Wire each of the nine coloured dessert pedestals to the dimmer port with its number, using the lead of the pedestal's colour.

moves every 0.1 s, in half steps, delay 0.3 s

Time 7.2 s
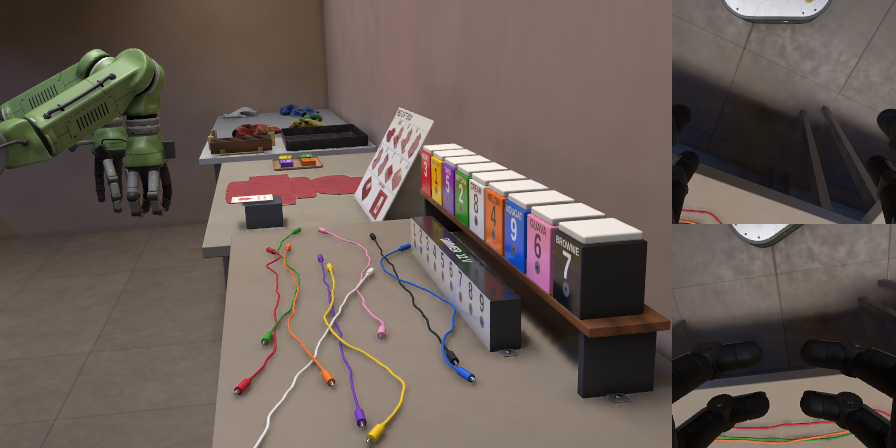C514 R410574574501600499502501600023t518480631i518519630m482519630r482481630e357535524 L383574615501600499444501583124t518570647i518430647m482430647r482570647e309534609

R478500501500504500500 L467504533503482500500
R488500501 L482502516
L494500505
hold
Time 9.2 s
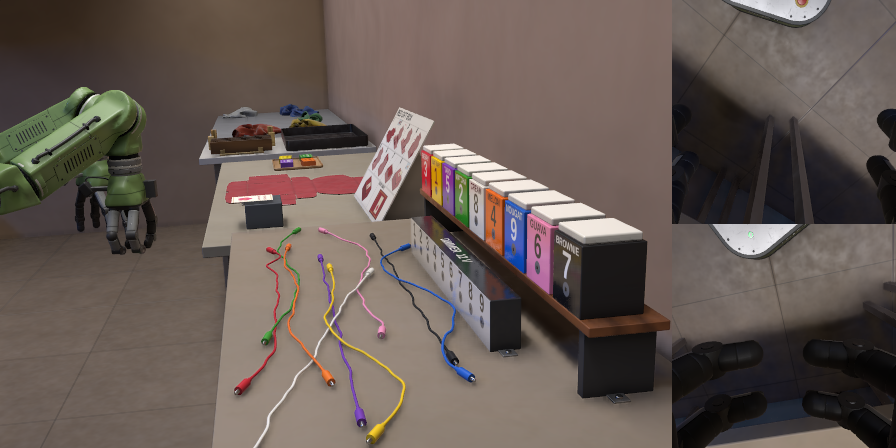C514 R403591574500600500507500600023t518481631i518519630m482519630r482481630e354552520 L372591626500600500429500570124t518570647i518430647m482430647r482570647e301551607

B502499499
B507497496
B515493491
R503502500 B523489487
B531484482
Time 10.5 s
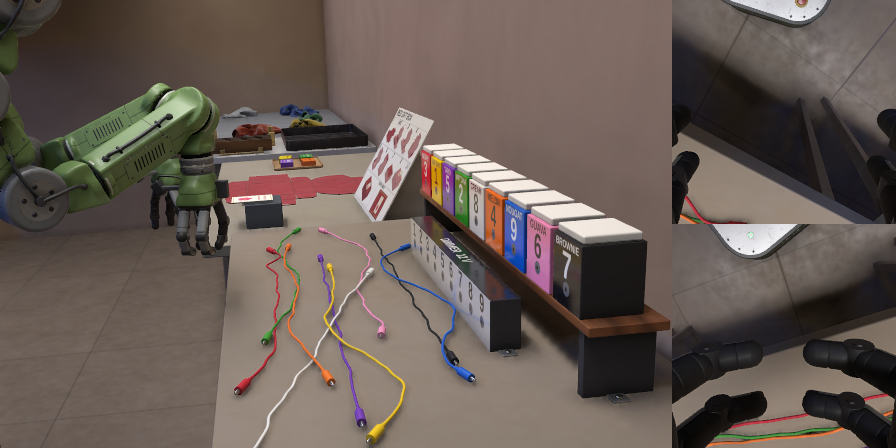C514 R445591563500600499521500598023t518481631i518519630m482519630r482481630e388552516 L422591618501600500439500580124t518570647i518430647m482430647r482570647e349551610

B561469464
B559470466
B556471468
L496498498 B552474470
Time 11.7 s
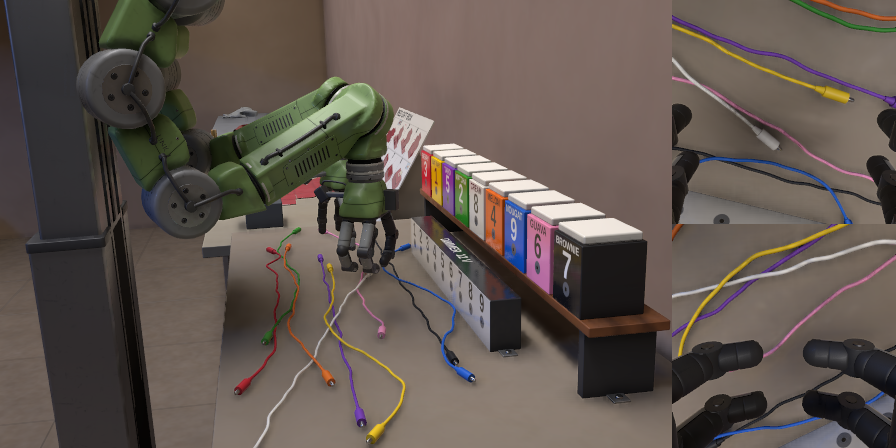C514 R512592528500600500545500589023t518481631i518519630m482519630r482481630e445552497 L504592587500600500461500592124t518570647i518430647m482430647r482570647e429551598

hold
R505498486500506500500 L496500521500496500500 B501500500
R517502467500516500500 L499500541500490500500
R530502444502526499500 L501502567500484500500
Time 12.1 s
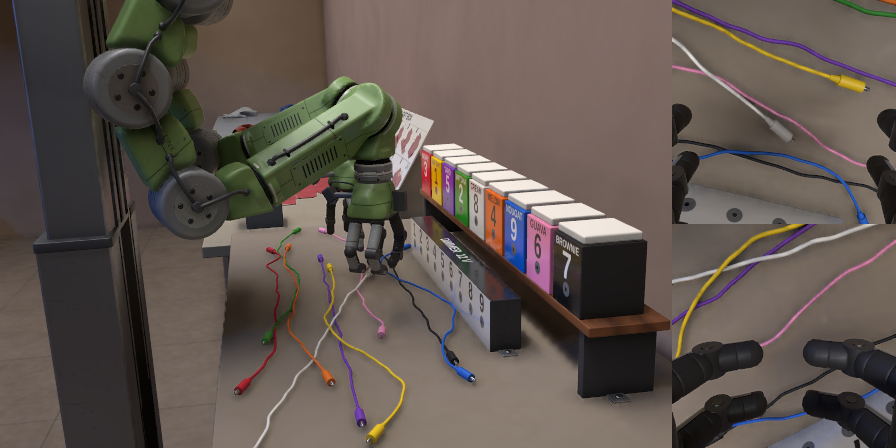C514 R512591527500600500545500589023t518481631i518519630m482519630r482481630e446552497 L504591587501600500462500592124t518570647i518430647m482430647r482570647e431551598

R537502426500532500500 L500502588501480502500
R535500418500536500500 L498502600501478502500
R535500418500538500500 L502502604502478499500
R535500418497538500500 L513502603502476499500
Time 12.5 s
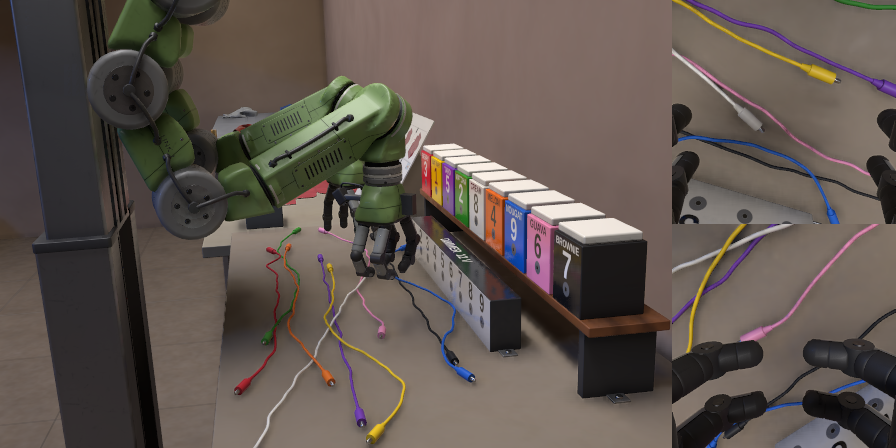C514 R519592516500600501560500580023t518481631i518519630m482519630r482481630e447553498 L504592600500600500452500588124t518570647i518430647m482430647r482570647e430551596

R537500416497538500500 L528500599503476500500
R538500415497538500500 L549500591503478500500
R540500417497538500500 L563500575503478500500
R538502418498538501500 L557498555503482500500
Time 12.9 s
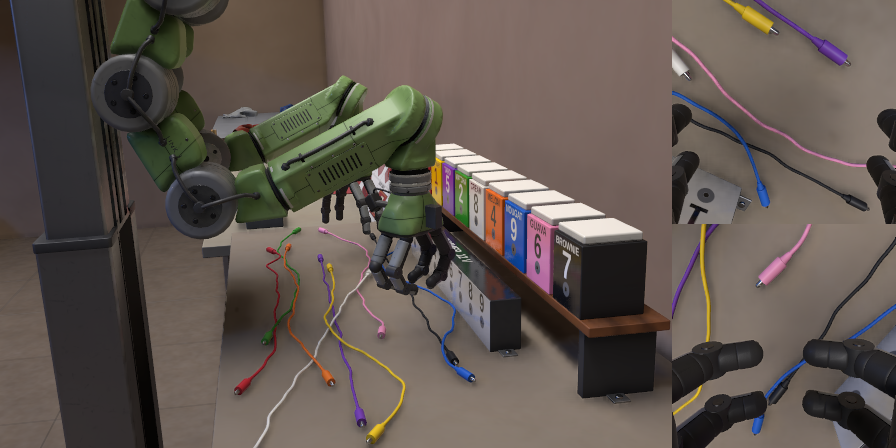C514 R527592499500600501580500560023t518481631i518519630m482519630r482481630e454553499 L507592622500600499438501578124t518570647i518430647m482430647r482570647e438551597

R533500422500536500500 L541496534502488499500
R525498438499528498500 L521496514502494499500
R514498456499520498500 L505498504
R506498478 L497498500
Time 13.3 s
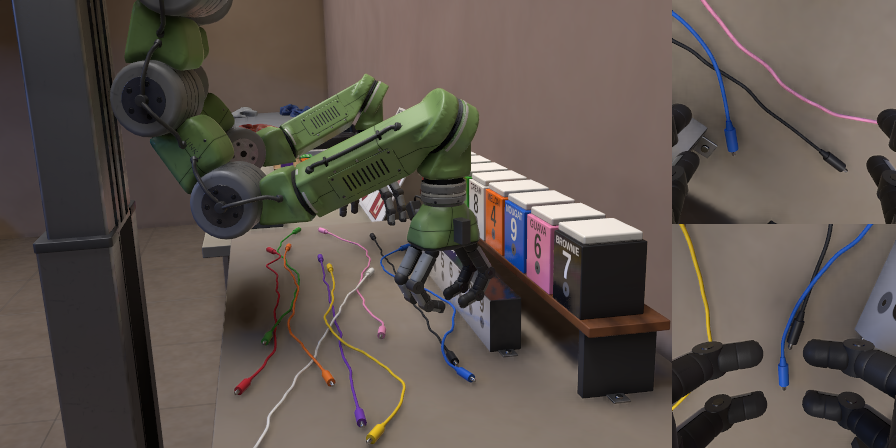C514 R536592481499600501593500536023t518481631i518519630m482519630r482481630e464553496 L518593635499600499428500569124t518570647i518430647m482430647r482570647e451550603

hold
R500498500497500500500
hold
hold
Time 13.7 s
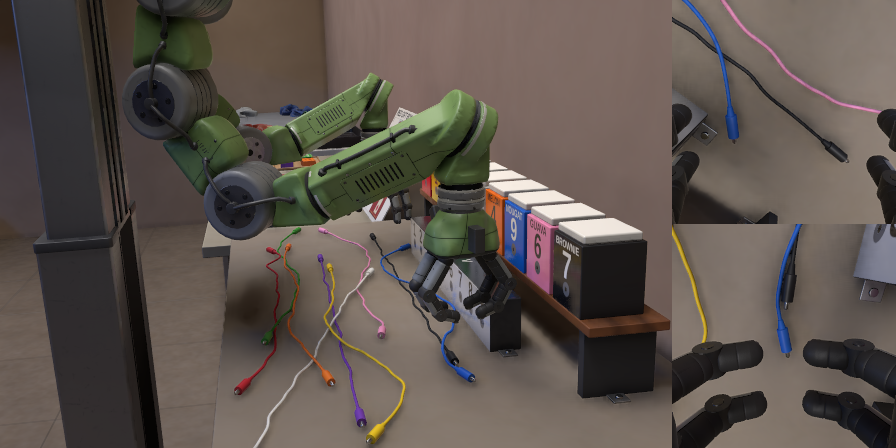C514 R538592475500600501596500527023t518481631i518519630m482519630r482481630e467553495 L519592635500600500427500569124t518570647i518430647m482430647r482570647e452550604

hold
hold
R494498499 L496498498
hold
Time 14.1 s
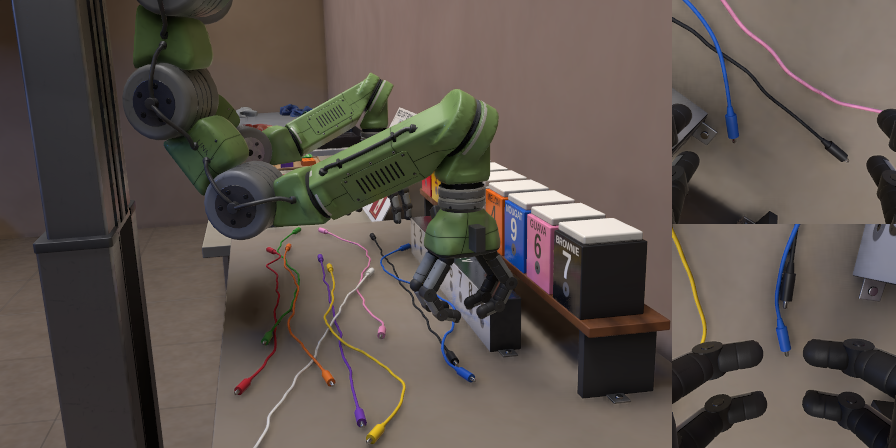C514 R538592475500600500596500527023t518481631i518519630m482519630r482481630e467553495 L519592635500600500427500569124t518570647i518430647m482430647r482570647e452550604

hold
hold
R501516492500496500500 L503516500504500505500
R505534481500490500500 L506532501509500508500
R511554474502484499500 L510548500511500512500
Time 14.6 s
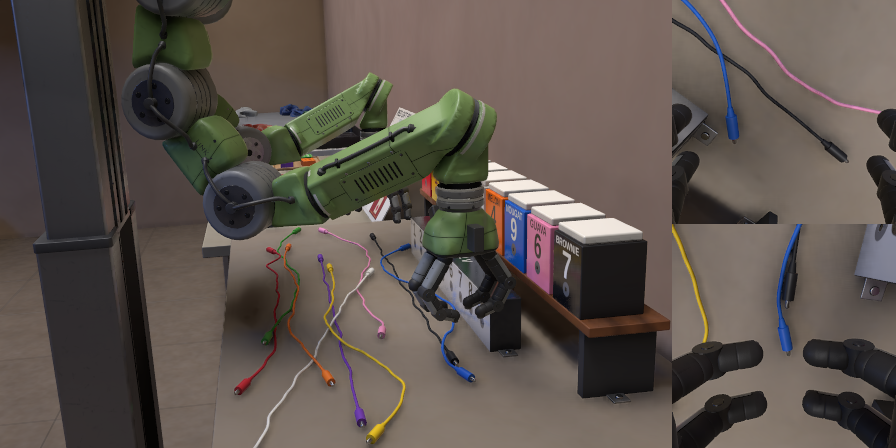C514 R538592475500600500596500527023t518481631i518519630m482519630r482481630e467553495 L519592635500600500427500569124t518570647i518430647m482430647r482570647e452550603

R513570470502480499500 L509556498510500510500
R507572477500482500500 L504550499506500505500
R503564488499488498500t500504500i500498501m500498501r500502501 L497538502
R499546496499494498500t500506500i500495501m500495501r500504501 L488522507
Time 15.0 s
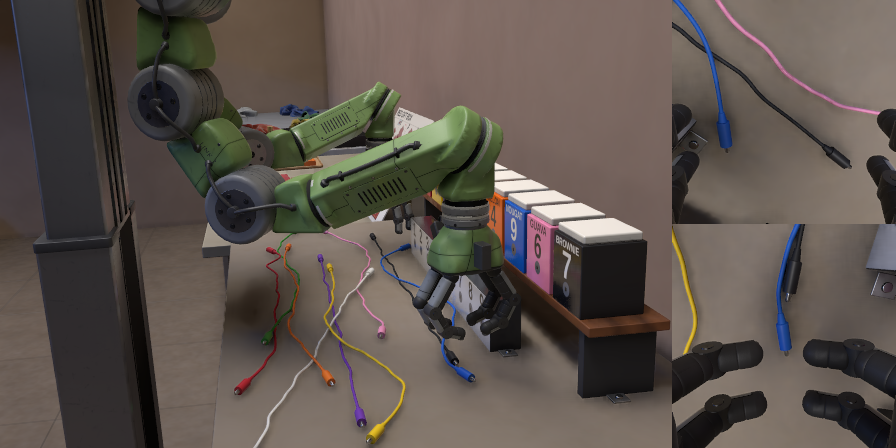C514 R540601471500600501594500535023t518481631i518519630m482519630r482481630e468555493 L521600636493600506428491569124t518570647i518430647m482430647r482570647e455552603

R496526498i500495500m500495500r500505500 L475508514
R497510500t500504500i500495500m500495500r500505500 L468498517
Rt500503500i500494500m500494500r500506500 L467498520
Ri500495500m500495500r500505500 L467500520
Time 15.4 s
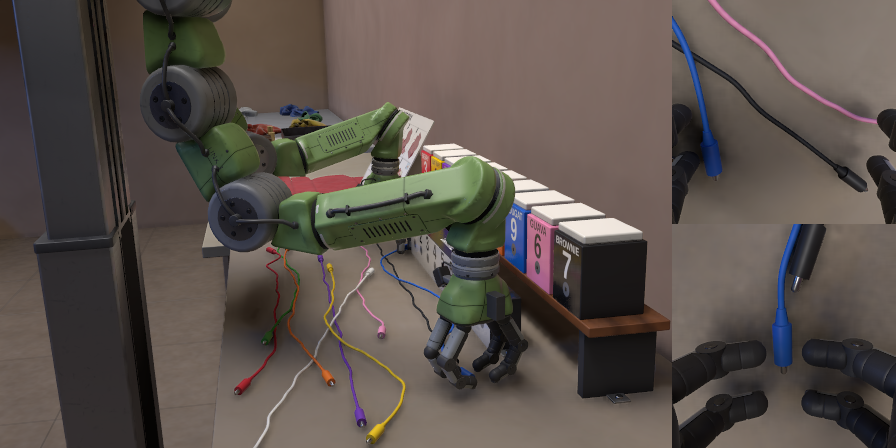C514 R541614468499600500590501543016t518485631i518517631m482517631r482483631e468557493 L520608636491599508428488568124t518570647i518430647m482430647r482570647e453554603

R499500498500502500500t500500499i500499500m500495500r500505500 L467498520
R496500488500508500500t500498500m500495500r500505500 L468498517
R493498475500514500500m500495500r500505500 L474498515
R493498468500518500500t500500499i500499500m500497500r500503500 L483494508
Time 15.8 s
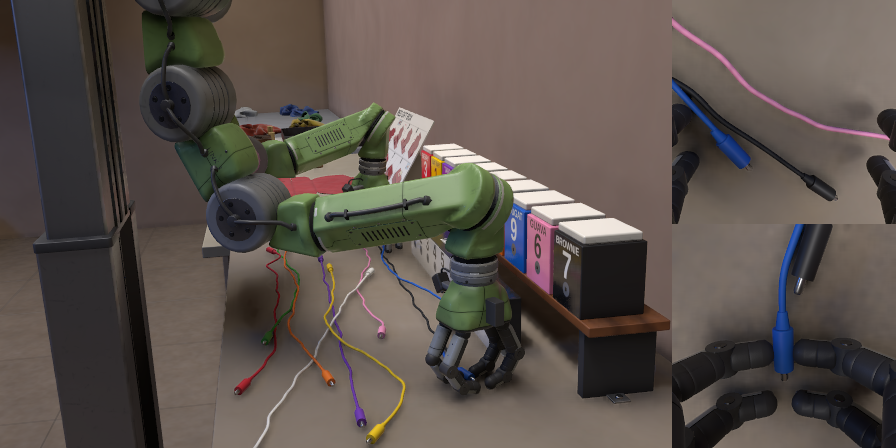C514 R541614469500600500590500543009t518487631i518512631m482511631r482489631e468557493 L513608641492599508428489568124t518570647i518430647m482430647r482570647e448554602

R493498468500518500500t500505498i500493497m500496497r500504497 L496484501
R495498481t500502498i500497497m500500497r500500497 L505476496500498500500
R498496494499504498500t500497500i500503499m500507499r500493499 L508472494499496498500t500497500i500503500m500502500r500498500
Rt500494501i500508500m500512501r500488501 L510474493498490497500t500491500i500508500m500508500r500492500
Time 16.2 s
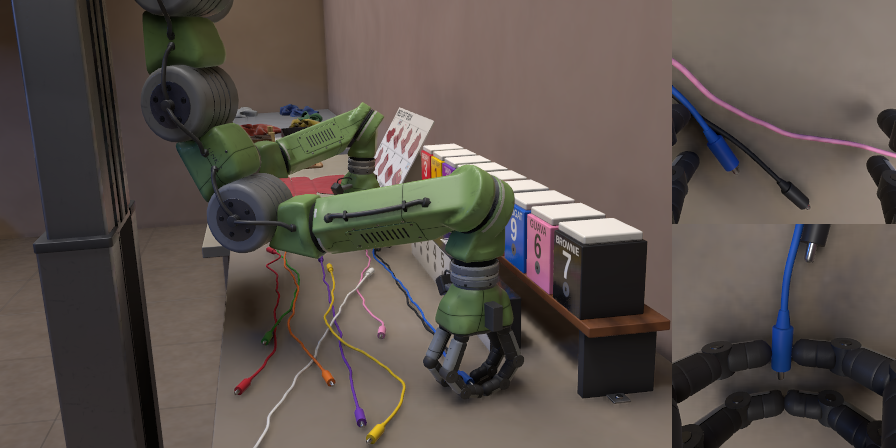C514 R540614463500600501595500533011t518486631i518513631m482507631r482493631e469557492 L508607643492599508428489568125t518570647i518429647m482430647r482570647e447554602

R498494501500500500500t500494502i500508501m500512502r500488502 L510476490498482497500t500488500i500512500m500511500r500489500
R498486501t500496500m500508501r500492501 L512478489498480497500t500490500i500511500m500511500r500489500
R498472501 L513480487498480497500t500494500i500511500m500511500r500489500
R496450508 L513484487498478497500t500496500i500512500m500511500r500489500
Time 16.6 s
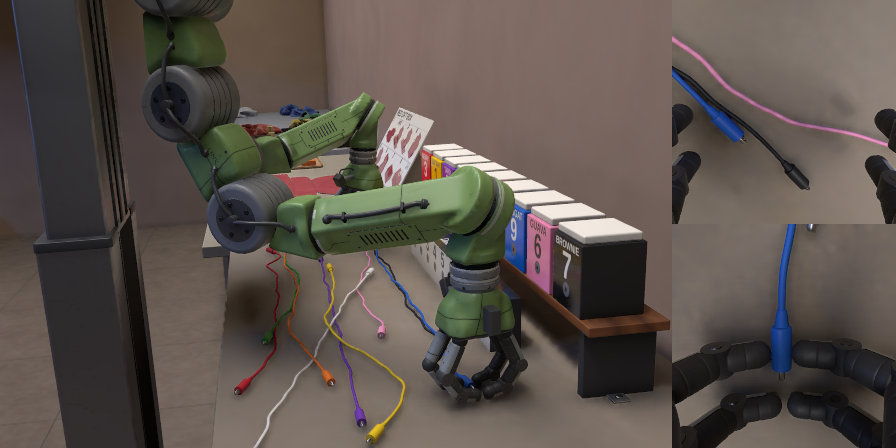C514 R540614462500600500596500529017t518483631i518516630m482514630r482486630e469557491 L510601642493600506424490564114t518564647i518435647m482435647r482565647e448553602

R494432515 L513484485498478497500t500496500i500512500m500511500r500489500
R493428523 L513484485496478495500t500494500i500512497m500511498r500489498
R490432530 L515484486496478495500t500493500i500512492m500511493r500489493
R491448527 L515484486498480497500t500492499i500512486m500512488r500488488
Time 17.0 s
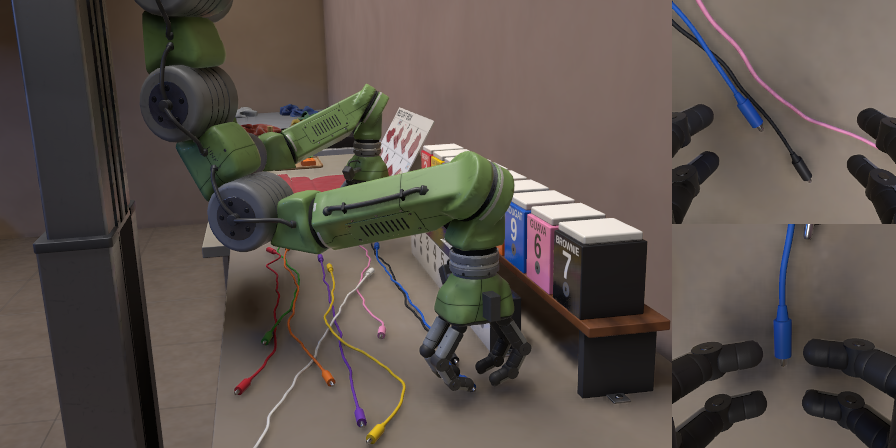C514 R540606463500600500596500530023t518480630i518520631m482519631r482480631e469555492 L514597639494600504414493551091t518555647i518449647m482448647r482552647e450552603

R493466520 L516486485498480497500t500491497i500511487m500512486r500488486
R496484511 L512488486498482497500t500491494i500510491m500511490r500489490
L510488487499486496500t500491490i500510496m500510494r500490494
L508490491499490496500t500490487i500510499m500510498r500490498
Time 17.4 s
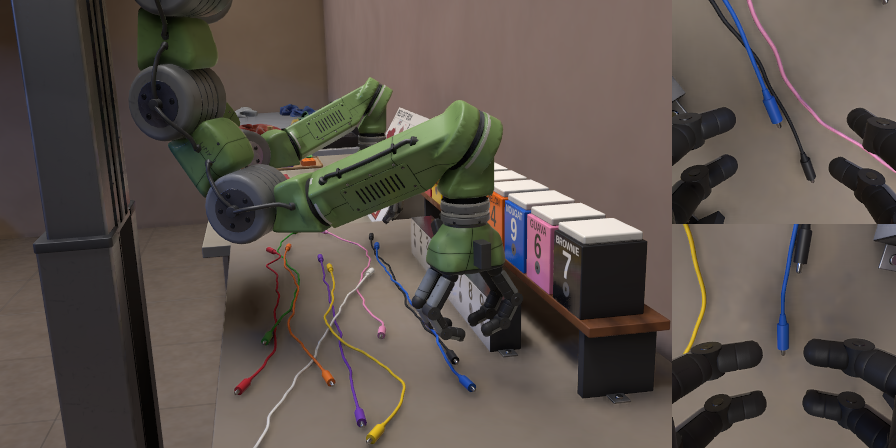C514 R538593468500600500596500530024t518480630i518520631m482519631r482480631e468553493 L517594635497600502407496537066t518547647i518465637m482464639r482536639e452552603

L504494495499492496500t500489489i500506499m500506499r500494499
Lt500491494i500505500m500505500r500495500
Lt500493498i500503500m500504500r500496500
Lt500493499
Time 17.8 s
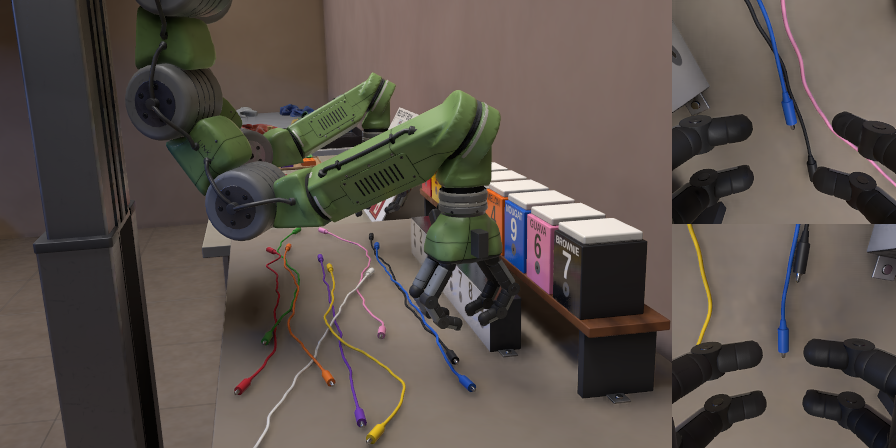C514 R538592469500600501596500530024t518480630i518520631m482519631r482480631e468553493 L520592633499600500404499528042t518534635i518476631m482476631r482524631e453552603

Lt500494500
Lt500495500i500501500
Lt500500499i500502499m500502499r500498499
R497506502 L498504497499498498500t500500499i500501500m500500501r500500501
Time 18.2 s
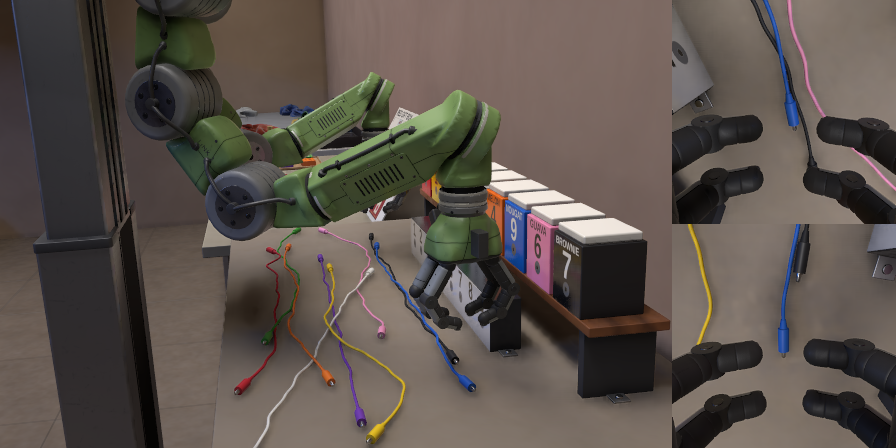C514 R538592469500600501596500530024t518480630i518520631m482519631r482480631e468553493 L520592633500600500404500527029t518524631i518480631m482480630r482520631e453552603

R495520506 L495520494499492498500t500498499i500504499m500504499r500496499
R494540509 L492538489500484500500t500492497i500511495m500511495r500489495
R495562514500502500500 L489560486500476500500t500498501i500499500m500499500r500501500
R494574515 L491570484500474500500
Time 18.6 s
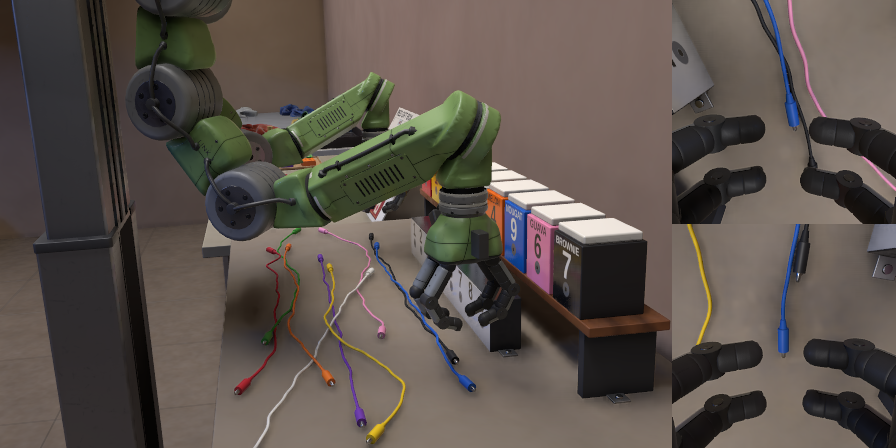C514 R537593469500600501596500530024t518480630i518520631m482519631r482480631e468553493 L520593633501600500403501525025t518522630i518481630m482481631r482519631e452553603

R494572509499502498500 L493566488500480500500
R496558505t500506500i500495500m500495500r500505500 L495554494499488498500t500496500i500503501m500504501r500496501
R497538502 L496536498t500495500i500504501m500505501r500495501
R496520501t500506500i500495500m500495500r500505500 L497518500t500495500m500505500r500495500
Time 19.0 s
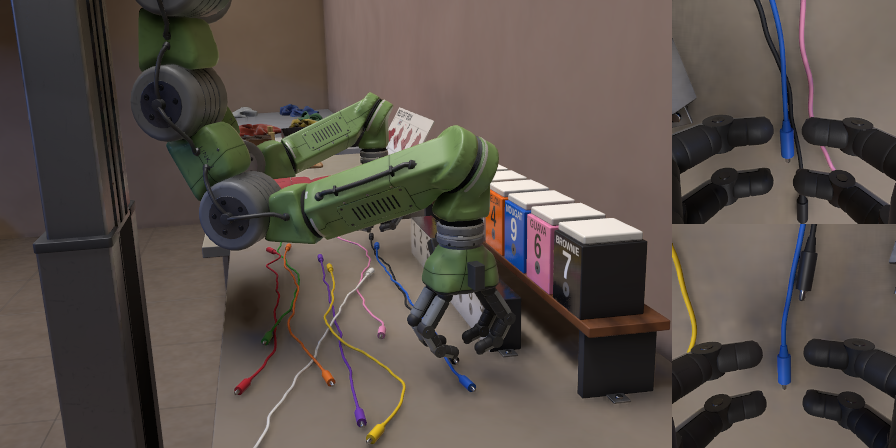C514 R537607472499600501596501529024t518480630i518520631m482519631r482480631e464557495 L518606630500600500400500509020t518519630i518483630m482483630r482517630e448557601

Rt500503500i500495500m500495500r500505500 Lt500496500i500505500m500505500r500495500
Rt500502500i500495500m500495500r500505500 L498500501t500497500i500505500m500505500r500495500
Rt500502500i500495500m500495500r500505500 Lt500497500i500505500m500505500r500495500
Rt500503500i500495500m500499500r500500499 Lt500497500i500505500m500500499r500500499
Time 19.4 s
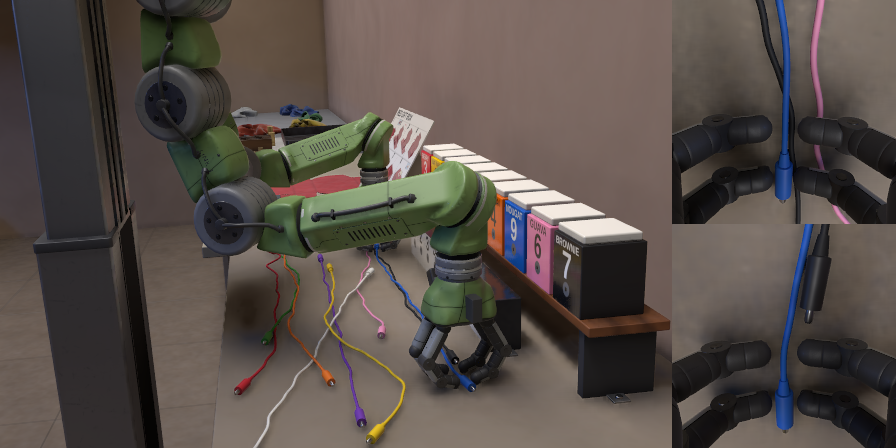C514 R537614472500600500596500528013t518486630i518515631m482515631r482485631e463558495 L518613629500600499400500505013t518514631i518485631m482486631r482514631e447558600

Rt500504500i500495500m500500499r500499500 Lt500496500i500505500m500500499r500500499
R498502501t500504500i500495500 L499502498t500496500i500505500
Rt500504500i500495500 L499506498t500496500i500504500
Rt500504500i500495500 L498508501t500496500i500505500
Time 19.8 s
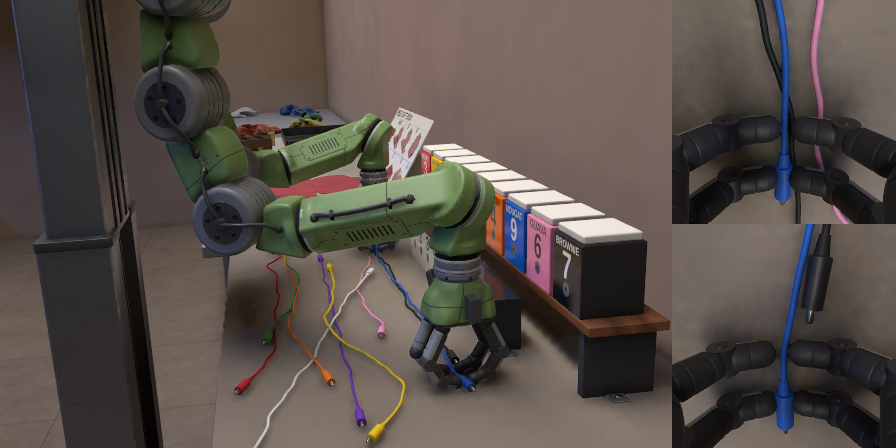C514 R536614472500600500596500528004t518489630i518509631m482512631r482487631e463558495 L518613629500600499400500505003t518511631i518491631m482488631r482512631e447558600

Rt500504500i500494500 L497512500t500500499i500506500
Rt500502498i500496497m500497499r500504498 L497516500t500498498i500504497m500503498r500497498
Rt500510492i500483488m500484491r500517490 Lt500497498i500506496m500506498r500494498
Rt500517486i500474478m500474482r500526481 Lt500496498i500506496m500506497r500494498
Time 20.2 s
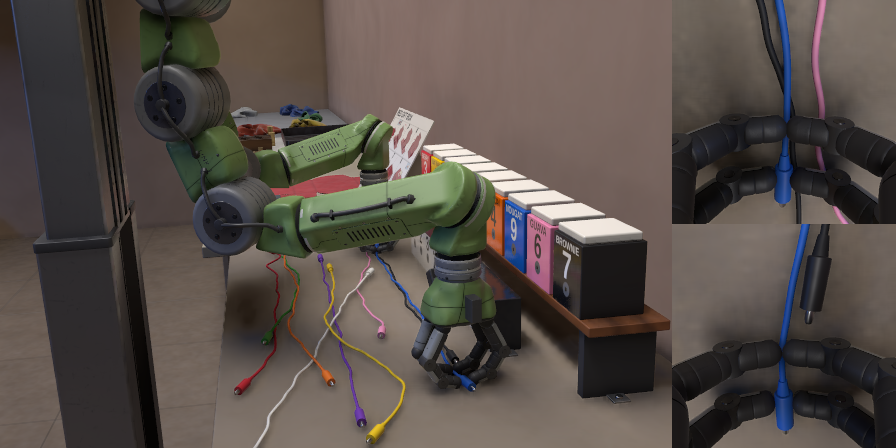C514 R536614472500600500596500528000t518492631i518507632m482513630r482486631e463558495 L518613629501600499400501506000t518508631i518494631m482488631r482512630e447558600

Rt500521483i500470473m500471477r500529477 Lt500495498m500506497r500494498
Rt500520484 Li500508496m500507497r500493497
Lt500494498m500508497r500492497
Li500509495m500509496r500491497
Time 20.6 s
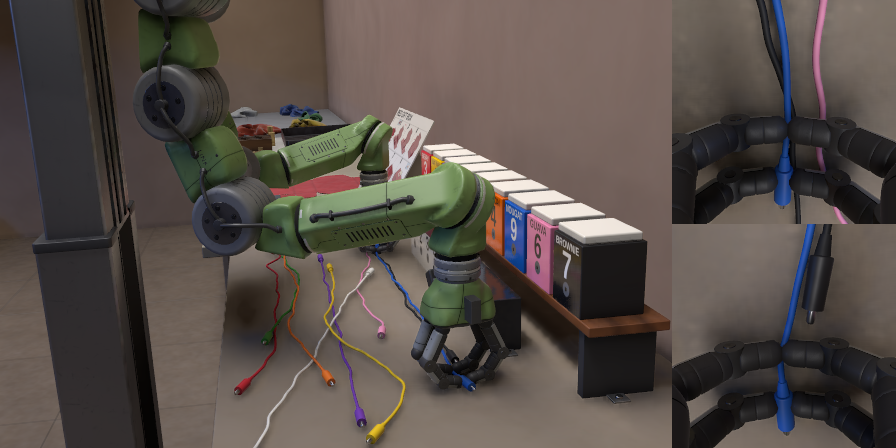C514 R536614472500600500596500528000t518493630i518506630m482510629r482489629e463558495 L518614629501600500400501506000t518509630i518495630m482489630r482512629e447558600

Ri500471475 Lt500493497i500510494r500490496
R501496502 L497510500i500511494m500510495
R500488503 L496502498t500492496i500512493m500511494r500489495
R499474506 L496486495r500488494
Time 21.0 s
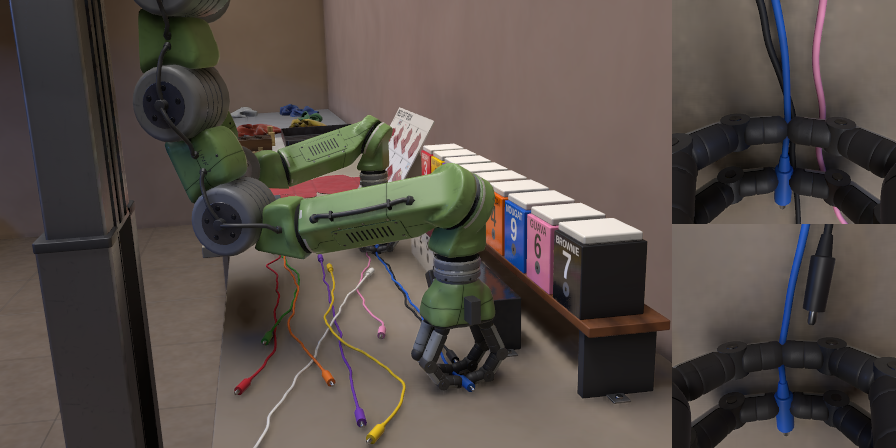C514 R536614472500600500596500528000t518494629i518505630m482510629r482489629e463558495 L518614629501600500400501506000t518509629i518494630m482489630r482512629e447558600

R497454510 L497462490t500491495i500514491m500512493r500487493
R496444511 L497446490m500513493
R493452508 L496452491t500491494i500515490m500514492r500486492
R495468504 L497468492t500490494i500516489m500515491r500485491
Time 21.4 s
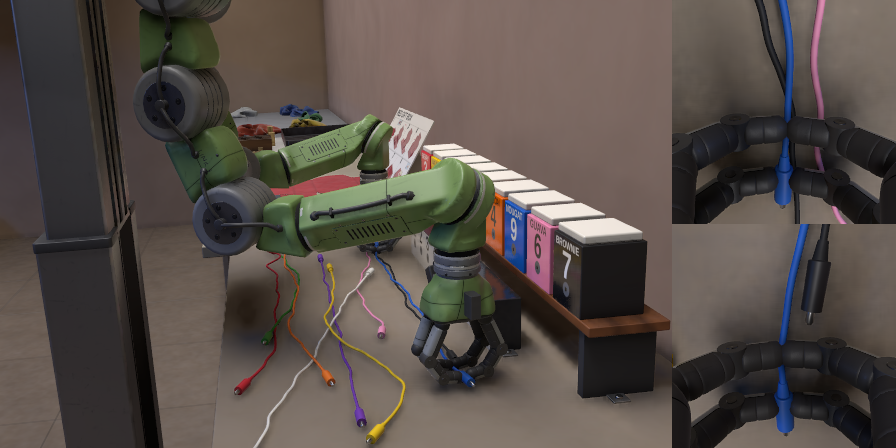C514 R536611473500600500596500528000t518494629i518505630m482510629r482489629e463558495 L518612629500600499400500506000t518508630i518494631m482489630r482511630e447558600

R498484501 L498486497t500490493i500517488m500516490
L500496500t500489493r500484490
Li500518487m500517489r500483489
R498500501 Lt500488492i500519487m500518489r500482489
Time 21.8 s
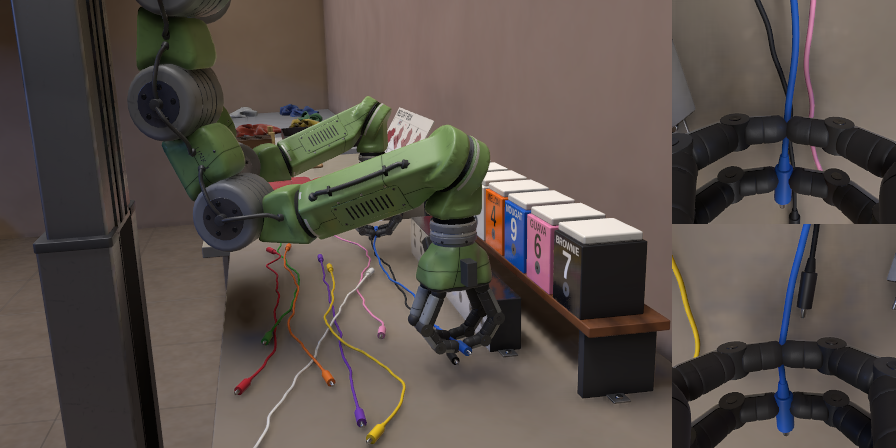C514 R536602475500600500596500528000t518494629i518505630m482510629r482489629e463557495 L518603627501600500400501506000t518508630i518494631m482489630r482511630e447557600

Li500520486m500519488r500481488
Lt500487491i500521485m500519487
Li500521484m500520487r500480487
Lt500486490i500522483m500521486r500479486
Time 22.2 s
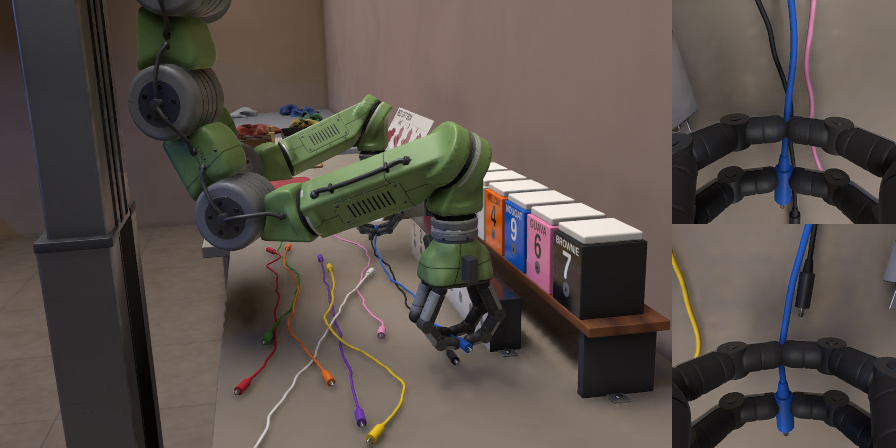C514 R536602475500600500596500528000t518494629i518505630m482510629r482489629e464557495 L518603627500600499400500506000t518508630i518494631m482489630r482511630e447557600

R498498507 L500498493t500485489i500523482m500522485r500478485
R493498520500498500500 L502494476501502502500m500522484
R489496528500490500500 L503488458501510502500t500484489i500524481m500523484r500477484
R489496526500478500500 L505484444500524500500t500484488i500525480m500523483r500476483
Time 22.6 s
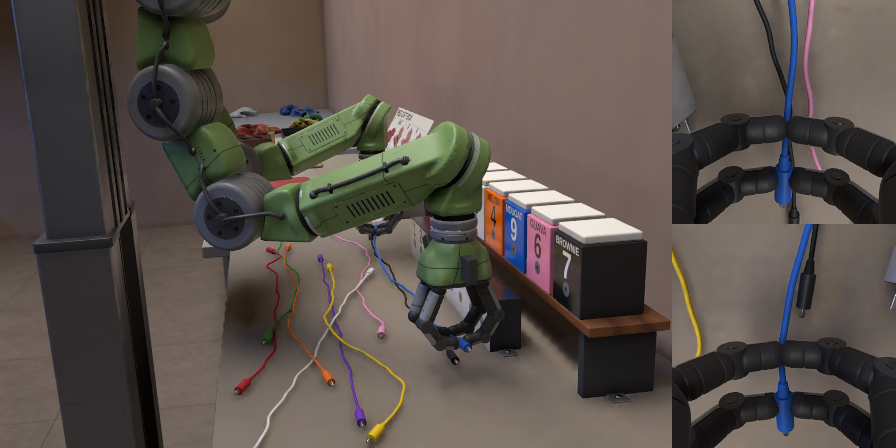C514 R536602475500600500596500528000t518494629i518505630m482510629r482489629e463557496 L518603627500600499400500506000t519508630i518494631m482489630r482511630e447557600

R491498522500468500500 L507482434499534498500i500525479m500524482
R492498519500464500500 L508484428500536500500t500483487i500526478m500525481r500475482
R493496520500462500500 L509484430500536500500r500474481
R491498522502464499500 L508482431500538500500t500482486i500527477m500526480r500474480
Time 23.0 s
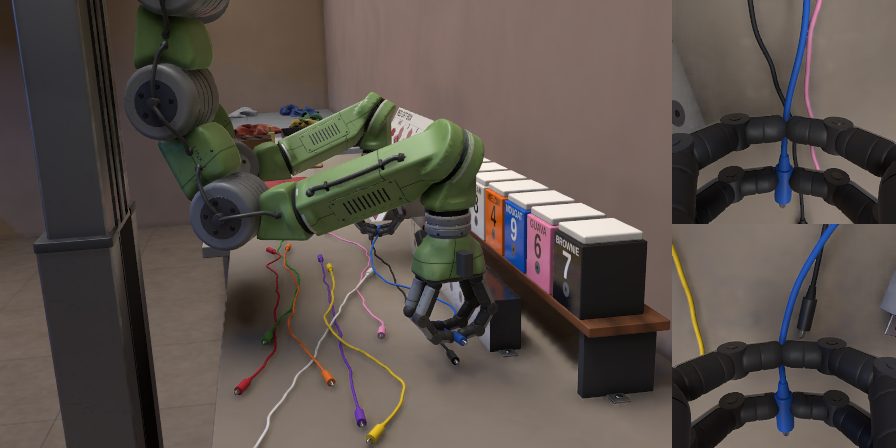C514 R534601480500600500592500539000t518494629i518505630m482510629r482489629e461557497 L519601617500600500402500518000t519507631i518494631m482489630r482511630e447556599

R491498522502464499500 L508482431499538498500i500528476m500527479r500473479
R491498522499462498500 L507482430499538498500t500481485i500528475
R493498520499462498500 L507482430499536498500i500529474m500528478r500472478
R494498522500464500500 L507482430498536501500t500481484m500528477r500471477
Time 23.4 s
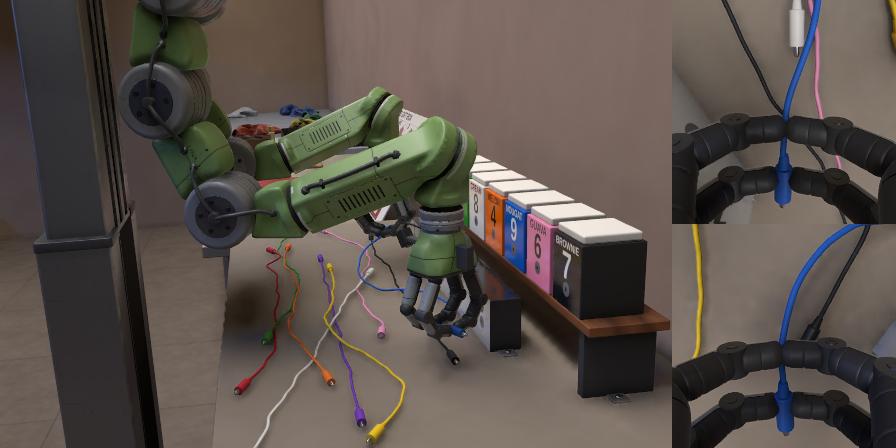C514 R533601485500600500578500562000t518494629i518505630m482510629r482489629e458556498 L522597601500600501410499544000t519507631i518494631m482489630r482511630e448555597

R494500522500464500500 L509482430498536501500t500480484i500530473m500529477
R494502522500462500500 L509482430499538498500t500480483i500531472m500529476r500470476
R494502522502462499500 L508482431499538498500m500530475
R496502521502464499500 L508482431499538498500
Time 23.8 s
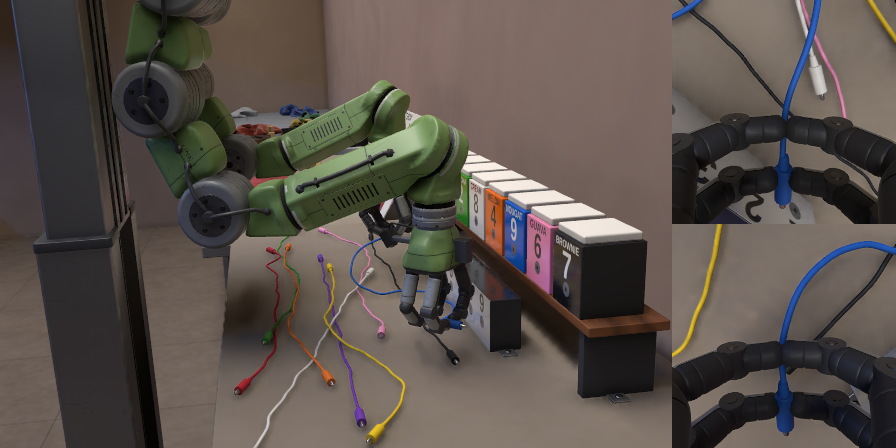C514 R531601489501600499558500582000t518494629i518505630m482510629r482489629e456556498 L524593586500600501426500567000t519507631i518494631m482489630r482511630e451553595

R496502521500464500500 L507482430500536500500t500479483i500531471r500470475
R499504521500462500500 L508482431500536500500
R500508520500462500500 L508482431497538500500
R503510518499464498500 L508482431497538500500
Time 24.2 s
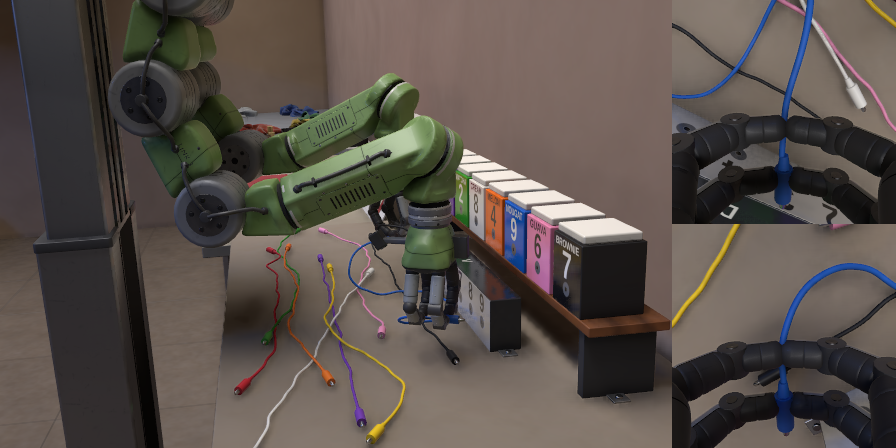C514 R531602494501600500533500594000t518494629i518505630m482510629r482489629e455556499 L526590571501600501448500585000t519507631i518494632m482489630r482511630e456551591

R505510516500464497500 L506482432499536498500
R505510514502466499500e500502500 L507482437499532498500e522478473
R507514510500474500500 L507486447499526498500
R513518507500486500500 L505490461500514500500
